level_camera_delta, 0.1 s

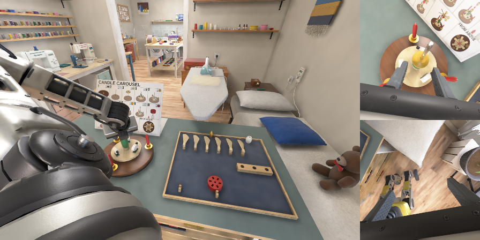R 405 84 -166, 0 100 0, 64 0 -77, 110. L -243 389 463, -27 82 51, 88 0 47, 51. Base. Head 50 34. Camera 539, 0 56 83, 100 0 0

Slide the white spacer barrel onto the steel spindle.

R500500500 L531494493500505500503
